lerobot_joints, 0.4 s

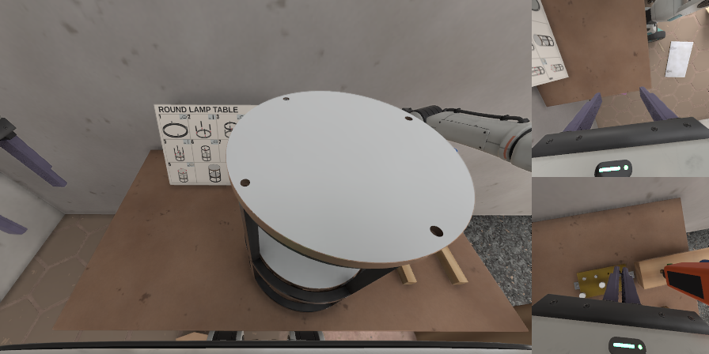R joints 83 39 -111 49 93 -53 33, 647 -420 702, 26 -9 -96, -33 -95 0, 7. L joints 90 86 -73 116 98 -106 -62, 348 420 931, 0 0 -100, -100 4 0, 90. Torso joints 278. Base. Head 0 50. Camera 147 0 1243, 64 0 -77, 0 -100 0
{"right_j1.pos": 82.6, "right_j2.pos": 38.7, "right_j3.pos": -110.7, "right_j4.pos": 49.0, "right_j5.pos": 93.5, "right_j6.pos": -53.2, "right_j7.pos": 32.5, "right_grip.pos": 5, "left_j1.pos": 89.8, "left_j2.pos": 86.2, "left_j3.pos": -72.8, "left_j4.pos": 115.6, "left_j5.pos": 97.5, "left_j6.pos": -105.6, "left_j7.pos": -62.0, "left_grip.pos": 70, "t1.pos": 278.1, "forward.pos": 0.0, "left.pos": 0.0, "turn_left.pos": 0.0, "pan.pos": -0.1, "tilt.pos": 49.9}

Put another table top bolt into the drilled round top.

{"right_j1.pos": 95.7, "right_j2.pos": 46.4, "right_j3.pos": -112.6, "right_j4.pos": 68.0, "right_j5.pos": 89.6, "right_j6.pos": -62.7, "right_j7.pos": 43.5, "right_grip.pos": 0, "left_j1.pos": 89.6, "left_j2.pos": 86.3, "left_j3.pos": -73.0, "left_j4.pos": 115.8, "left_j5.pos": 97.4, "left_j6.pos": -105.3, "left_j7.pos": -62.0, "left_grip.pos": 70, "t1.pos": 280.1, "forward.pos": -0.1, "left.pos": 0.0, "turn_left.pos": 0.0, "pan.pos": 0.0, "tilt.pos": 49.9}
